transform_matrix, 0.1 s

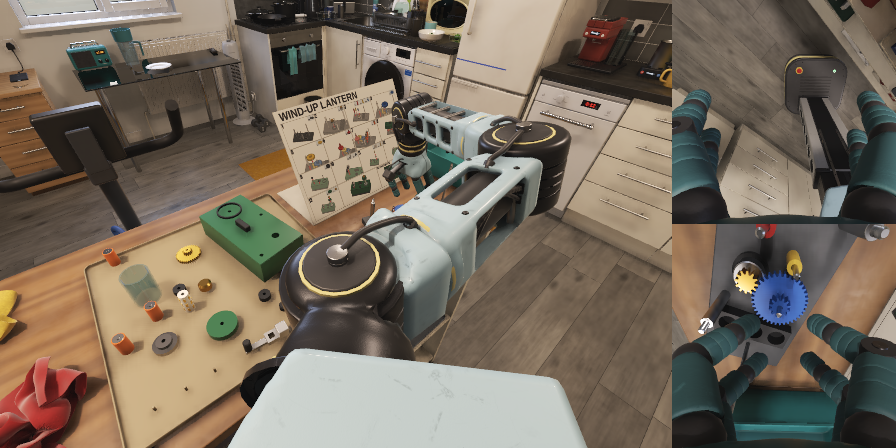R -46 -755 98, -13 -15 -98, 78 -63 0, 36, tips 19 -26 131, 19 26 131, -19 22 131, -19 -22 131. L 328 226 282, 0 0 -100, 0 -100 0, 112, tips 19 66 131, 19 -66 131, -19 -66 131, -19 66 131. Base. Head -83 41. Camera 60 -86 564, 9 -75 -66, -99 -12 0
right matrix: 0.619 0.775 -0.125 -0.046 0.760 -0.632 -0.153 -0.755 -0.198 0.000 -0.980 0.098; gripper: 0.036; thumb: 0.019 -0.026 0.131; index: 0.019 0.026 0.131; middle: -0.019 0.022 0.131; ring: -0.019 -0.022 0.131
left matrix: 1.000 0.001 0.000 0.328 0.001 -1.000 0.001 0.226 0.000 -0.001 -1.000 0.282; gripper: 0.112; thumb: 0.019 0.066 0.131; index: 0.019 -0.066 0.131; middle: -0.019 -0.066 0.131; ring: -0.019 0.066 0.131
base: 0.000 0.000 0.000
head: -1.449 0.718

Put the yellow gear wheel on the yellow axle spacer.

right matrix: 0.488 0.869 -0.083 0.001 0.854 -0.495 -0.159 -0.741 -0.179 0.007 -0.984 0.123; gripper: 0.030; thumb: 0.019 -0.023 0.131; index: 0.019 0.023 0.131; middle: -0.019 0.023 0.131; ring: -0.019 -0.023 0.131
left matrix: 1.000 0.001 0.000 0.328 0.001 -1.000 0.000 0.227 0.000 0.000 -1.000 0.282
